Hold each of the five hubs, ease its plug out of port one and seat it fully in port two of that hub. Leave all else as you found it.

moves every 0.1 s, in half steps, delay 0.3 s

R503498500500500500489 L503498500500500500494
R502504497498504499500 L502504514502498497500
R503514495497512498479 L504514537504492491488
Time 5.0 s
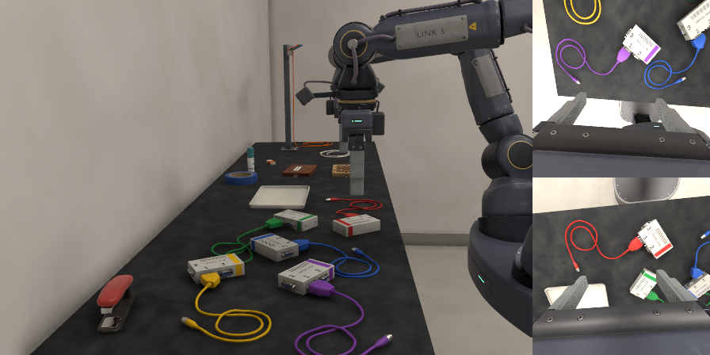C513 R546563594500600500486500401110e623493604 L535558475500600500514500599110e610491453

R506524492495520497500 L506526565506488485500
R506532487491528496489 L507536588508484481494
R508534486490532493500 L509540602509480477500
R508534486490532493489 L509540602510480475494
R508534486490532493500 L509540602508480474500
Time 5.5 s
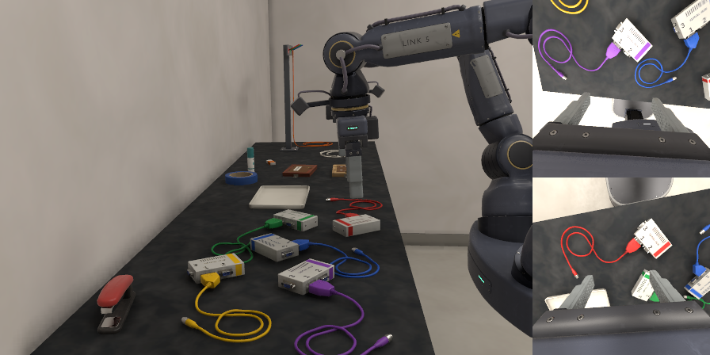C513 R546566593502600497476497403082e622493604 L536562485508600504507496600092e606492456

R506534485491532491490 L509540599507482476494
R507534483492532490500 L508540603507482476500
R507534483492532490489 L508540601506482475494
R509534484492532490500 L509540602507482473500
R508534486492530490500 L509540599506482475500
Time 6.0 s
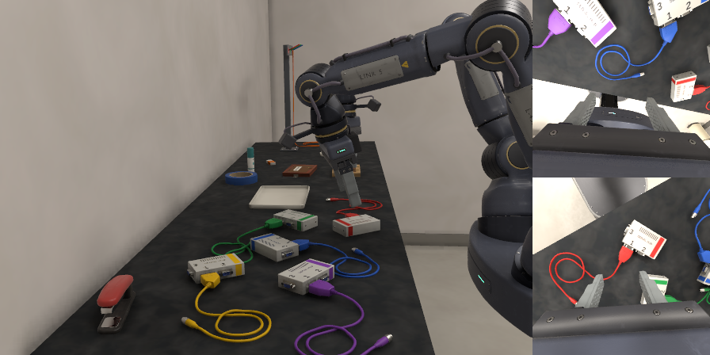C513 R547576589507599487447493415057e618494604 L538574513529595514487490599080e589497466

R508536486492530490500 L510540597504482473500
R506538485492532490500 L509544599502482472500
R508540486494530488500 L508544596502484472500
R508544486495530487500 L508546596501484474500
R506542487495526487500 L506544585502486477500
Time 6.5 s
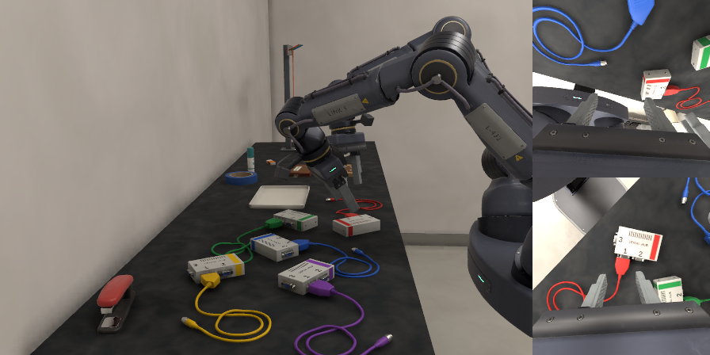C513 R549586585512597477424494435046e614496604 L540585540550584524468492594074e573509481

R505536489496520492500 L506536565501490481500
R504522491498512496500 L504522539501494488500
R503508495 L502508514
R501500498
R501498498500500500500
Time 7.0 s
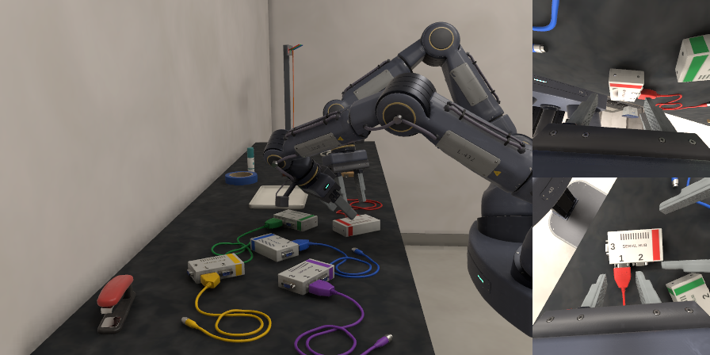C513 R550597582515594470411500455046e608499604 L541596562563571530457500590074e562526496

hold
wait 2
R503496500 L504498498
hold
L502498497
hold
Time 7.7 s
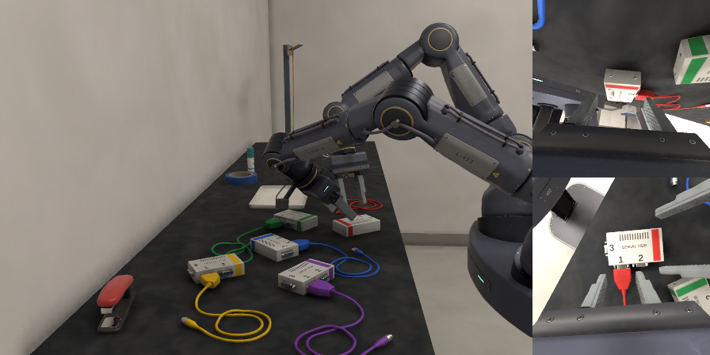C513 R550598581515594469410500455046e607499604 L541597563563571531456500590074e561528498

hold
R501520496 L501518498
R501540496 L501538498
R500546497 L500546497
R501538498500502500460 L501538498502500501460
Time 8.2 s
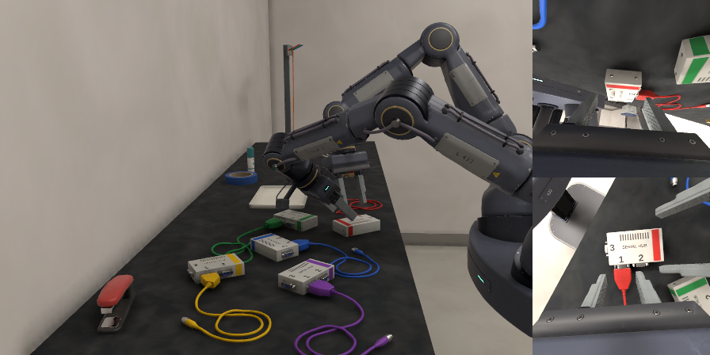C513 R550598581515594469410500455046e607499604 L541597563563571531456500590074e561528497

R501524498500502500460 L501524498502498501460
R503510500502500501460 L501510498500500500460
R500500500502500501460 L501502498500500500500
R501498498500500500490 L503500500500500500460
R501498498500500500490 L501498498500500500460
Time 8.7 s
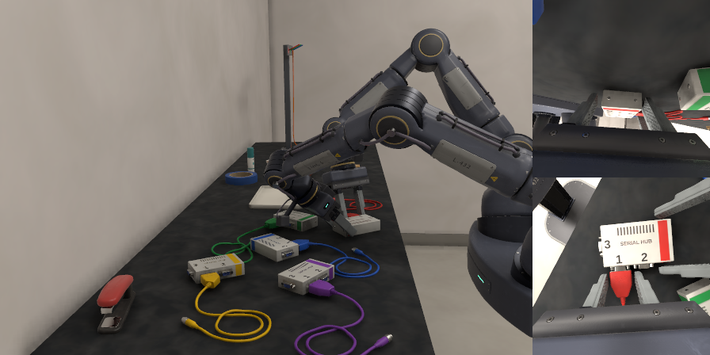C513 R550608581516594469410500456035e602503605 L541606562563571532455500590074e559532498

R501498498500500500490 L501498498500500500490
L501498498500500500490
L501498498500500500490
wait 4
R498498506
R495498514
R493498517
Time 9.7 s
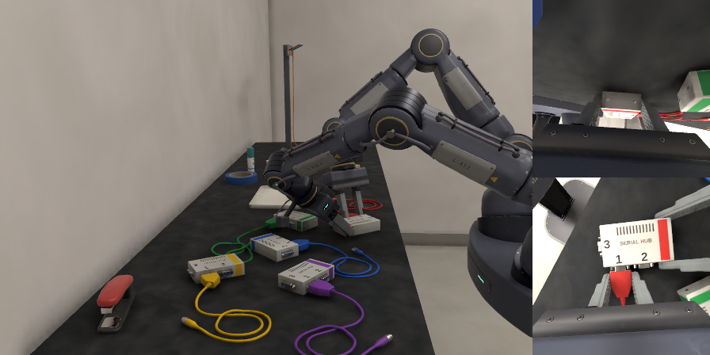C513 R550608581515594469410500456032e601503605 L541607563563571531456500590060e559532498

R495498518
R495500518
R493500520
R493500520503500502500
R493498510
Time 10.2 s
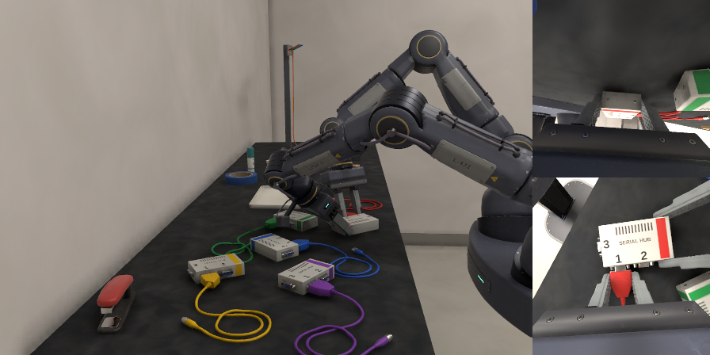C513 R549608583516593468410500456032e601503605 L541607564562571534453499588060e559532498

R483498496
R474498484
R471498475
R477498474
R484498477
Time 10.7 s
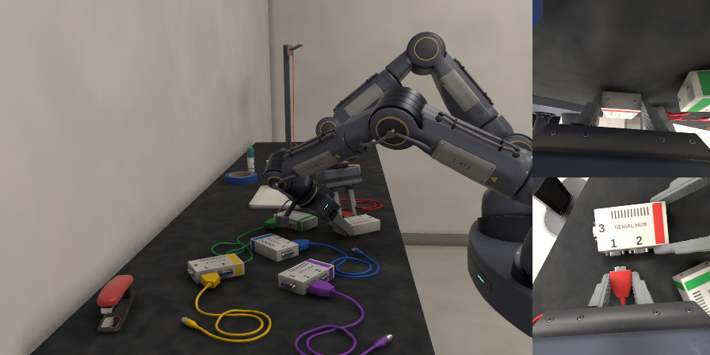C513 R545608585515594469410500456032e600504606 L541607563563571531456500590060e559532498

R494498484
R500498490
hold
hold
hold
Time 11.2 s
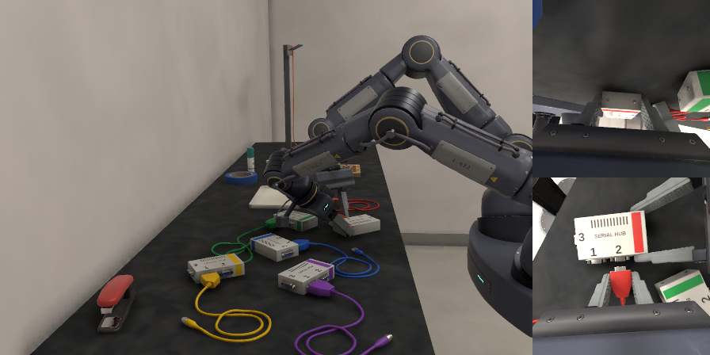C513 R540608580515594469410500456032e595506603 L541607563563571531456500590060e559532498

R504500498
R505500493
R506498487
R509498484
R511498481
R513500478
R514500473
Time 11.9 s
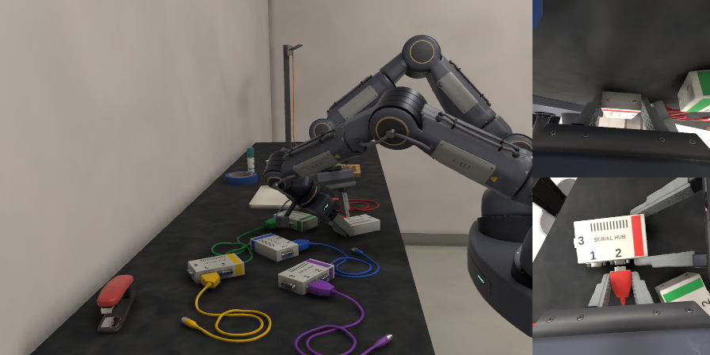C513 R541608578515594469410500456032e596506603 L541607563563571531456500590060e559532498

R515500471
R514500473
hold
R504500491
R499500502
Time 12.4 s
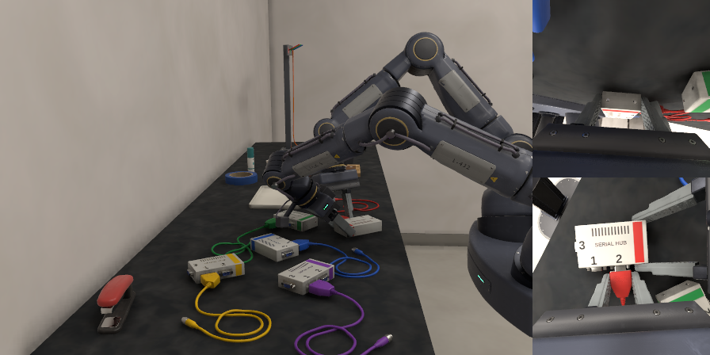C513 R543608575514595471410500456032e597505601 L542607561565570529458501591060e559532498

R495500511
R494500513
R497500508
hold
R499500504
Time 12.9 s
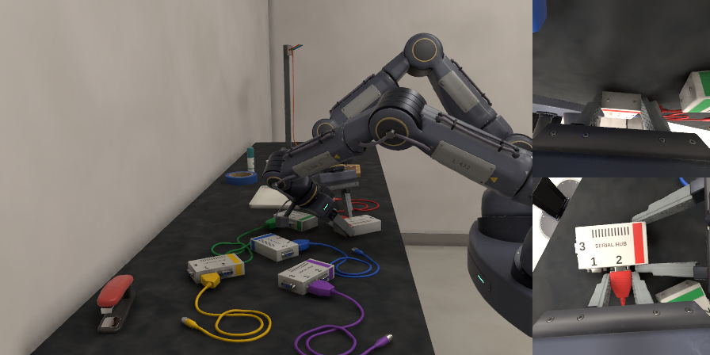C513 R542608576515594470410500455032e596505602 L541607562564571531456500590060e559532498

hold
R499500504502502501510 L505498496500502500510
L505498496500502500507
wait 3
L501500498
R501494498 L501496498502500501504
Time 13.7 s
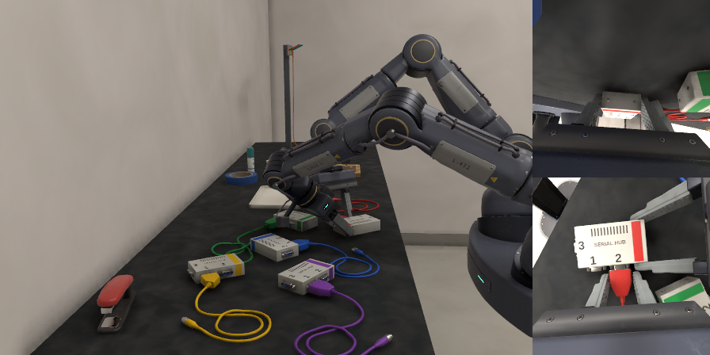C513 R542608578515594469410500456042e596506602 L541607563564571531455500590060e559532498

R500470500 L498472496
R498448499500500500504 L494448491500500503500
R494446481500510503500 L490446469504508512500
R489458456499522504508 L487460445508516523495
R486470439497528505500 L484472428510520527500
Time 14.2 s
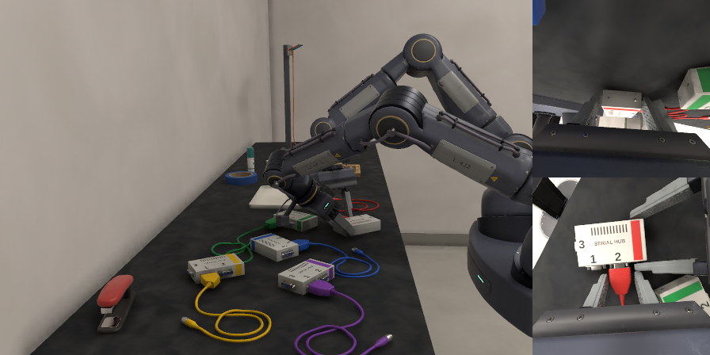C513 R541606578515594469410500456042e597505602 L541605562563571532456500590067e559531498

R484476432497530505511 L482480424509520529491
R483482430497532505500 L483484422508522530500
R484486428494532505504 L485488424508524530497
R483490430494530505500 L484492425507524529500
R483492430494530505504 L482494424505524528497
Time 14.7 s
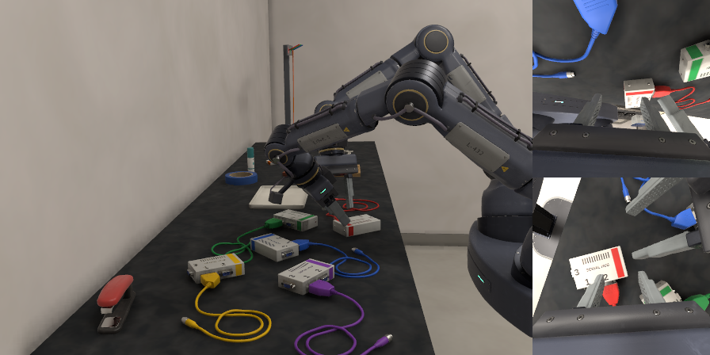C513 R538596568507594466404497471054e601500598 L537595550554579529467488594062e565519487

R483494427492530504500 L482496424505526528500
R483494427490530503504 L484496425504526529497
R483496427490530503500 L484498425502526528500
R484498428489530505504 L484498425500526527496
R483500427489530505500 L482500424500526527500
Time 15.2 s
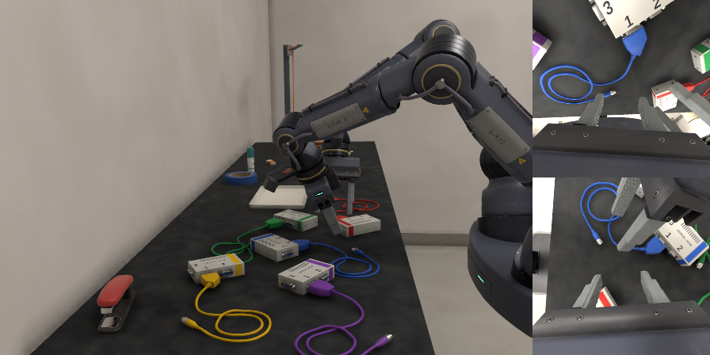C513 R533593547491592461400492503061e602498590 L532593528536590525497474597056e572509474

R483500427488530504504 L482502424499526529500
R483500427486528502500 L484504425498526528500
R484502428486528502500 L484504425496528527500
R483502430486528502500 L483504427496528527500
R483504427486528502500 L483506427493528527497
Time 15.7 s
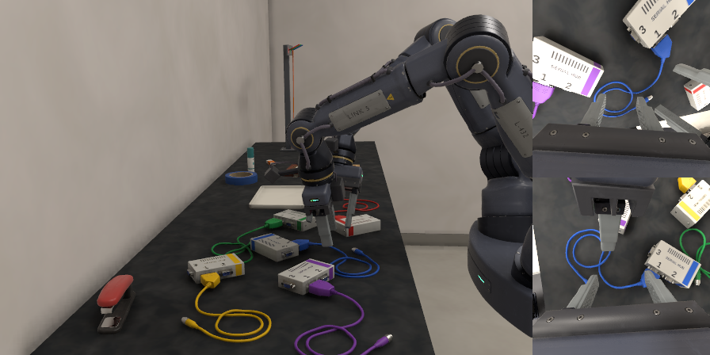C513 R528593527477587457405491531073e601498580 L527593508517597520527476593049e581503463

R483508430483526503500 L484508428492526526500
R483510430483526503500 L484512428493526524500
R486510444486522502500 L488512440493522520500
R491508460489516502500 L492510455494518515500
R497504481493508500500 L497506481496510509500
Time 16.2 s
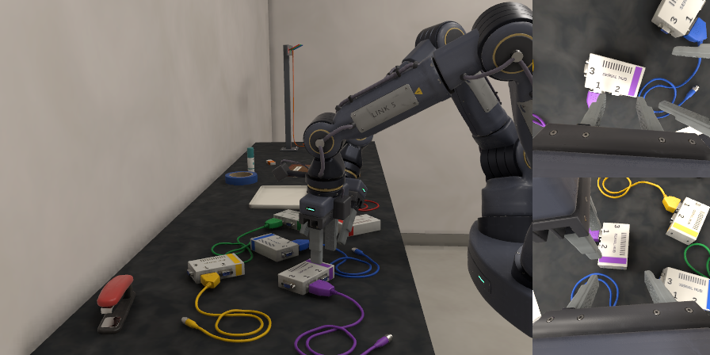C513 R523594508464581453417495556073e598500568 L522595487497599514554490583049e589500455

R500500493497502500500 L501502496
L502498501
R503498502
hold
hold
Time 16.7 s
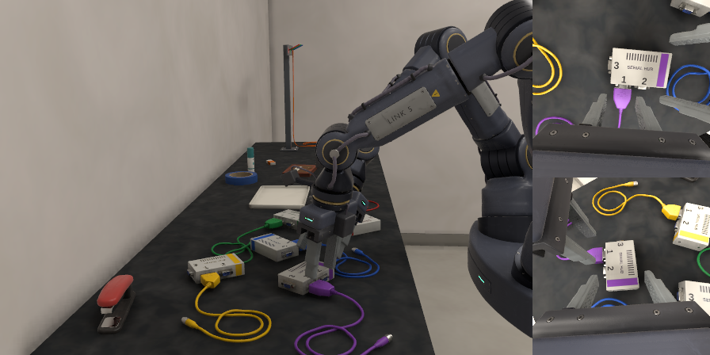C513 R520597498458577452425500566073e596503561 L520598478487598511566500575046e592500451

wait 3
R502498504 L502498504
L503498507
L502498504
hold
hold
R503520502 L503518502
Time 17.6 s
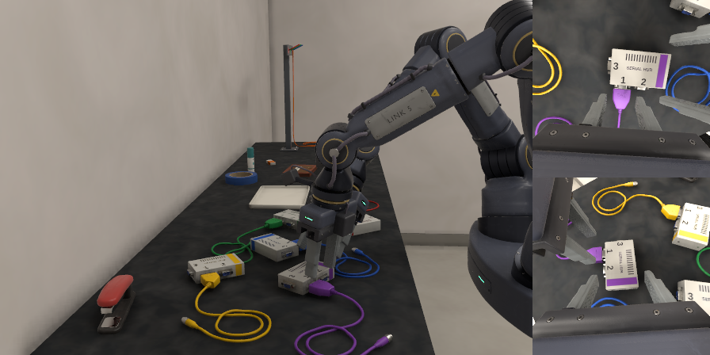C513 R520597498458577452424500566073e596503562 L520598478487598511565500576046e592499451

R505540503 L505540503
R503546502 L503546502
R503540502500500500460 L502538501502500501460
R503524502500500500460 L502524501502500501460
R502508501500500500460 L502510501500500500460
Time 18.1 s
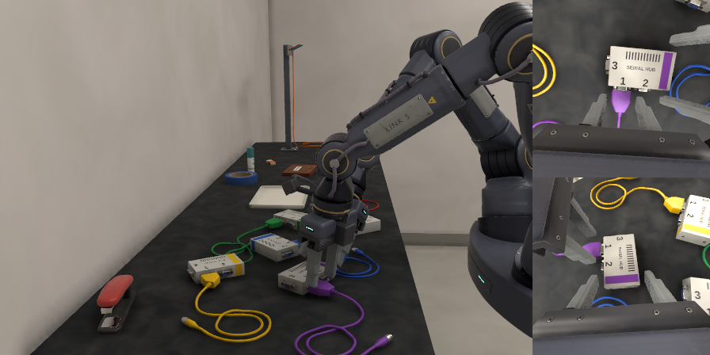C513 R521602499458577452425500566073e594505562 L520603478487599511565500576046e590501451

hold
R502498501499500502460
R502498501499500502490 L502498501500500500467
R502498501500500500490
R502498501500500500490
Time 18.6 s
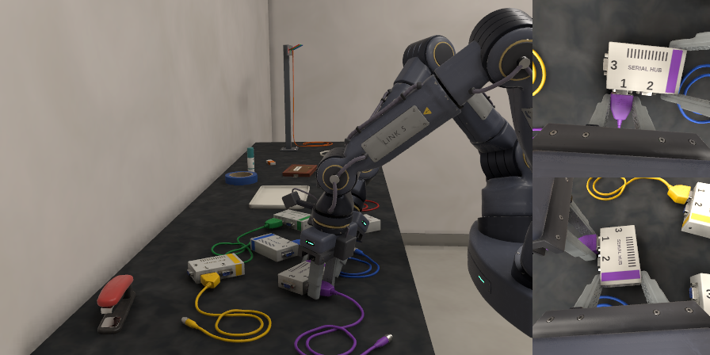C513 R521607499458577452425500566059e590508562 L520608478487598512565500576033e587503451

hold
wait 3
L511498495
L517498490
L519498487
L519498487
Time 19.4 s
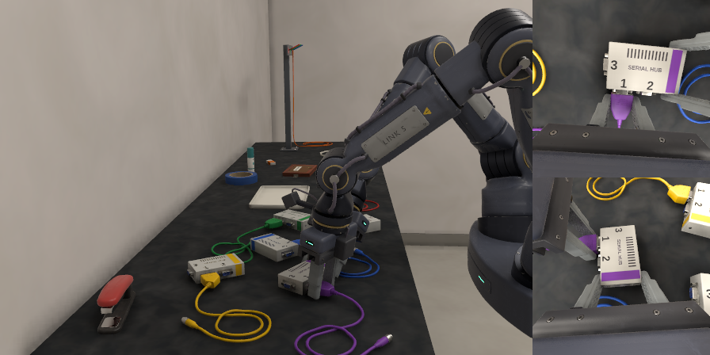C513 R521607499458577452425500566059e590508562 L520608478487598512565499576032e587503451

L520498485
L520498485
L520500485
L516498494
L518498510
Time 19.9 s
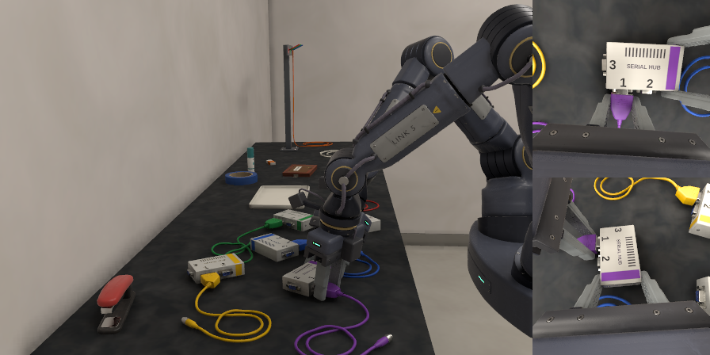C513 R522607497460577450422501563059e589508564 L522608476486598513566500575032e590501450

L522498525
L519498535
L511498540
L503498531
L498498520
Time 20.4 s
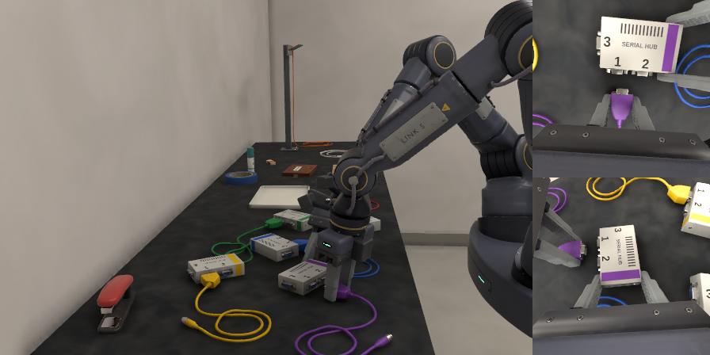C513 R521607499458577452425500566059e590507562 L527608476487598512565499576032e592500450

L499498512
L501498506
hold
hold
L499498502
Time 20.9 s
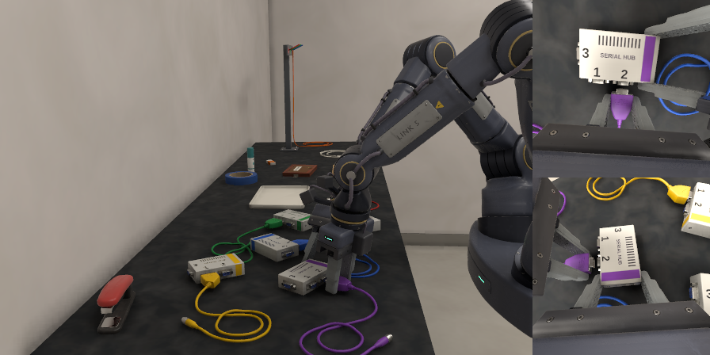C513 R521607499458577452425500566059e590507562 L528608483487598512565499576032e591500453

L497498505
L493498507
L490498510
L484498516
L478498521
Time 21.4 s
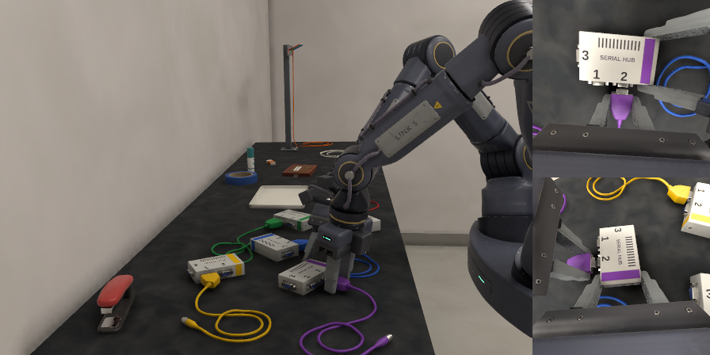C513 R521607499458577452425500566059e590508562 L528608483487598512565499576032e590500453

L477498523
L477498523
R515500489 L481498521
hold
L501498506
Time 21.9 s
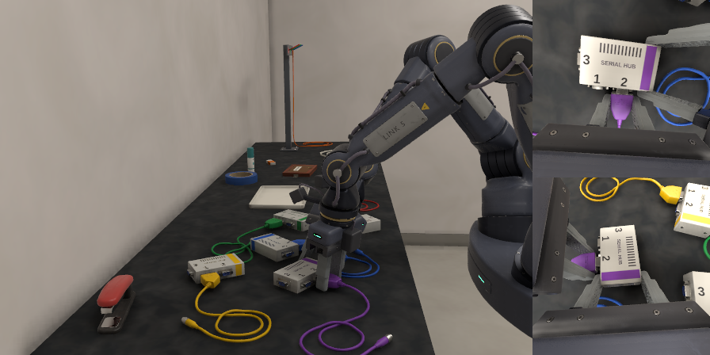C513 R519607500456577454427499568059e590507562 L524608486488599511565499576032e587501455

L512498496
L520498489
L518498488
L513498492
hold
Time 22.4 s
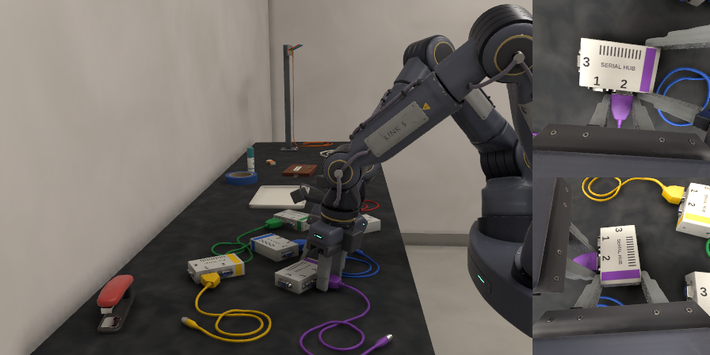C513 R520607500457577452426499567059e590507562 L525608486487599511565500576032e587501455

L506498499
hold
R499500504500502500510 L506498499498500499510
R499500504500502500507
hold
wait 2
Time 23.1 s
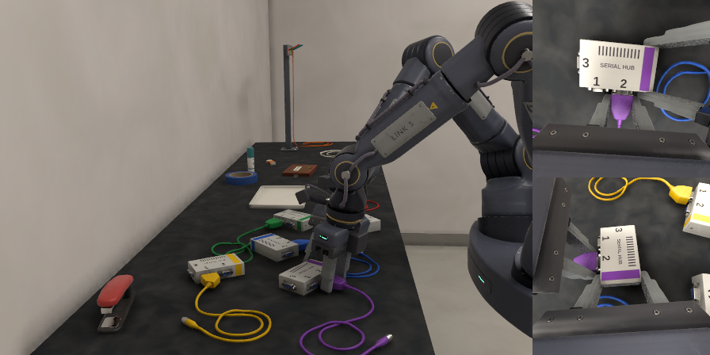C513 R521607498458577451424500565059e590508563 L526608484487598512565500576032e589500453

hold
R502492501500500500504 L502492501
R504470505 L504470501
R501448508500500500505 L501448498502502501500
R484444516500506500500e528478495 L472444498505508503500
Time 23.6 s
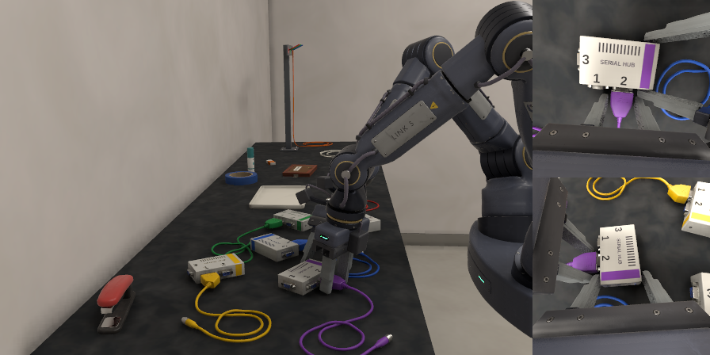C513 R521607499458577451425500566066e590508563 L526608484487599512565500576042e589500453

R461452521503514500506e519488484 L435454498509514504503
R440466524503520500500e507502473 L410470503512520504500
R432478521501522498500e496514463 L404478508515522506504
R427486517500522500500 L402486512516522509500
R428490513500520500500 L403490513515520510500
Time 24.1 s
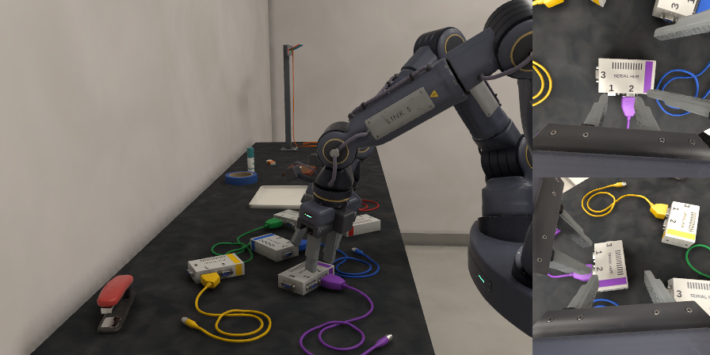C513 R515595502455577455429500570072e595503561 L518597484486598517571497571042e591500452

R426494512500522500500 L401494516514520512500
R423500512499522502500 L401500516514520515500
R424506510500522503500 L400504518514520515500
R426510512500522503500 L403506517514520515500
R440512509498518503500 L419508514512516514500
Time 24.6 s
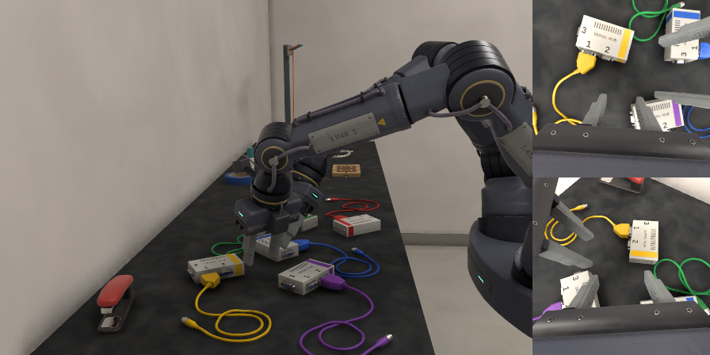C513 R495593506448578465445500583072e592510551 L490594487484593533584495554046e574514450

R459512510498514503500 L443508509509510511500
R479506505 L470502508504506508500
L492500504
hold
hold
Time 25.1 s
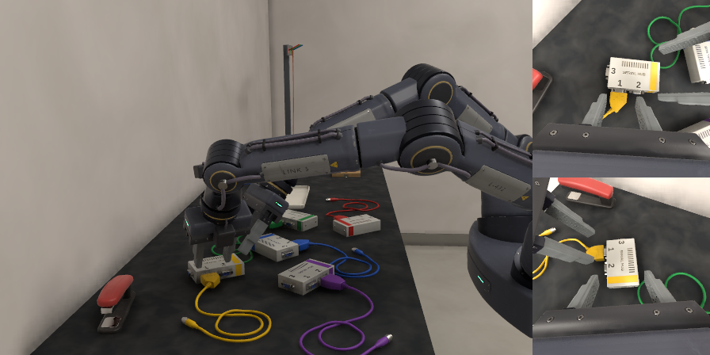C513 R478596508442577474459500591072e584522543 L469597490480587546591499541046e559534453

R503520502 L503518500
R503542502500502500500 L503540500
R502548501 L502548501
R502538501500500500460 L502538501500500500460
R502524504500500500460 L503524502499500502460
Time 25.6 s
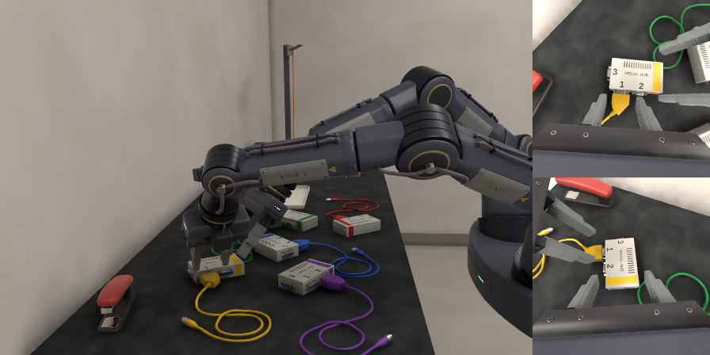C513 R478599508441577474459500591072e584524542 L469600490480586546591500540046e558536454

R502512504500500500460 L503510502499500502460
hold
R504500501500500500460 L503498500500500500467
R503498500500500500460
R502498501500500500490
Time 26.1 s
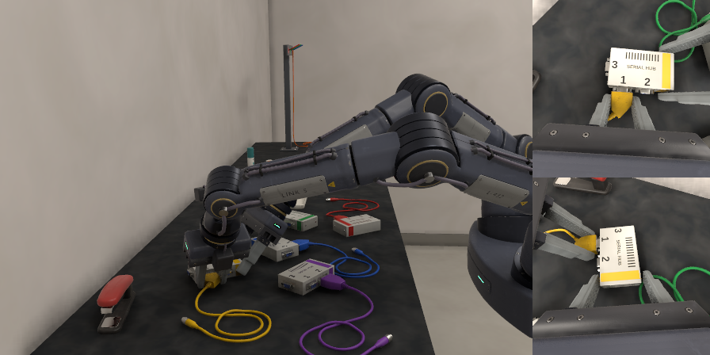C513 R478607508441577474460500592062e581528542 L469607490479586546591501540033e557539453

R503498502500500500490
R503498502500500500490 L502498501
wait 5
L506498492
L509498484
L511498481
L509498480
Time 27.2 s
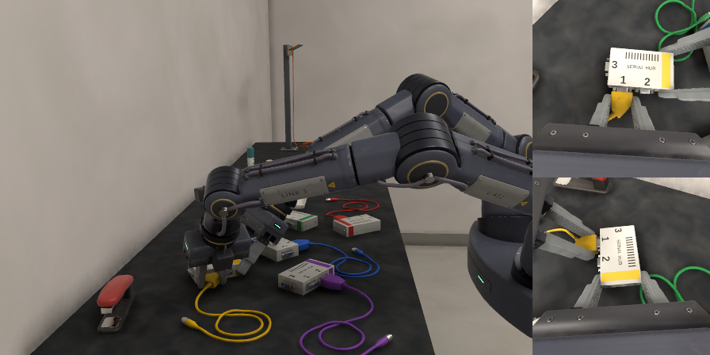C513 R478607508441577474460500592059e582528541 L469607490479586546592500540032e557539453

L509498480
L510498478
L510498478
L513498482
L521498505
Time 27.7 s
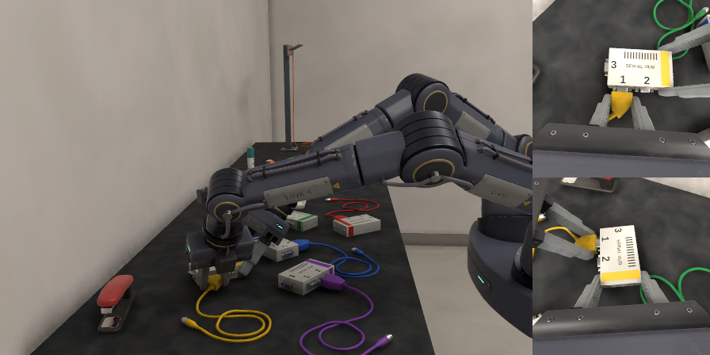C513 R479607506442577472457500590059e581527542 L470607488479586547592500540032e558538450

L529498515e514482488
L532496525e512482489
L529496528
L519498525
L508498520
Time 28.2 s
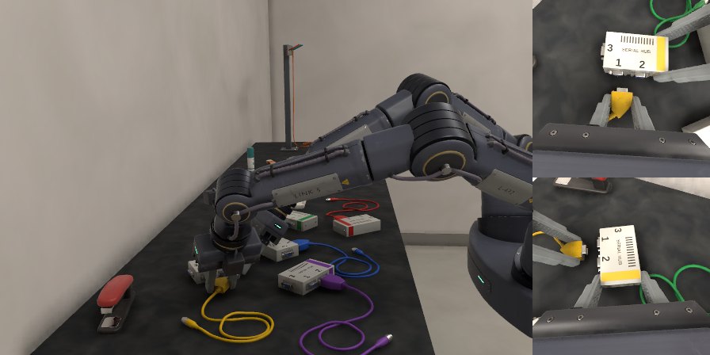C513 R478607508441577474460500592059e582527541 L474607486479586546591501540032e561535447

L504498512
hold
hold
hold
L500496503
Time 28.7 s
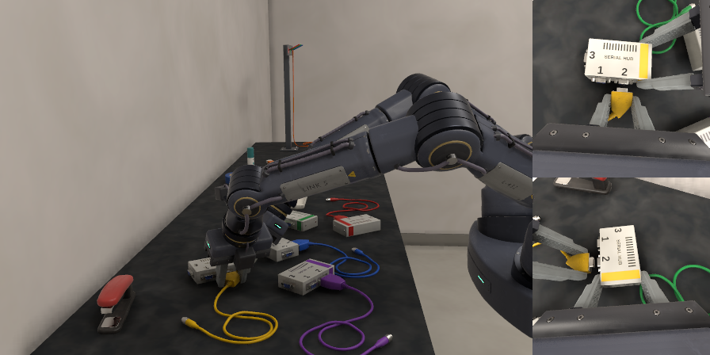C513 R478607508441577474460500592059e582527541 L478607491479586546591500540032e563531447

L500496507
L498496513
L497498515
R502500501 L493498520
L492498526
L489498529
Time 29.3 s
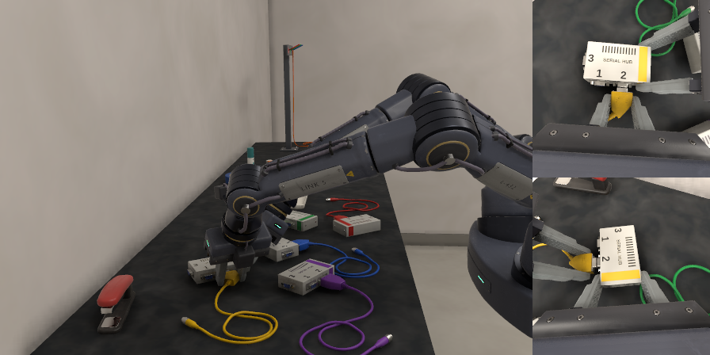C513 R478607508441577475460500592059e582527541 L478607493480587546592500540032e562532448

L491498530
L492498529
hold
L503498507
L509498494
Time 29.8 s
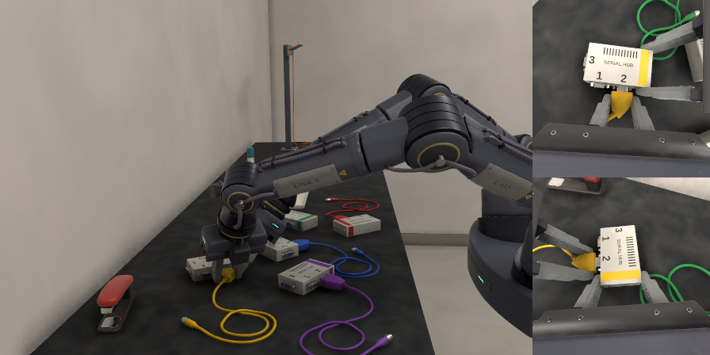C513 R477607510440577477463499593059e582528541 L476607496480587545591500541032e560533451

L512498486
L512498486
L509498491
hold
hold
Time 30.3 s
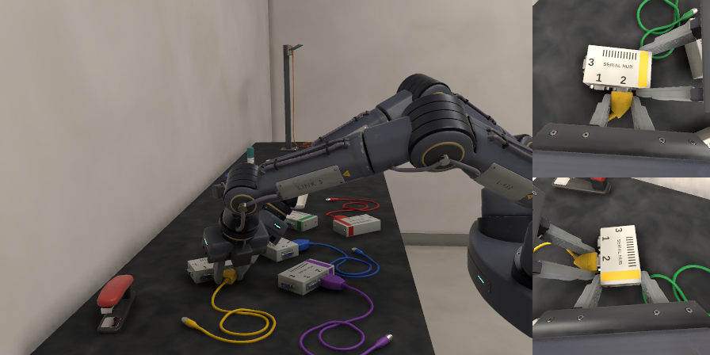C513 R478607508441577475460499592059e582528541 L476607494479587545591501541032e561532449

R501498506500502500510 L504498498498500499510
R501498506500502500507
hold
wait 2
R502498501
R502494501500500500504 L503492500
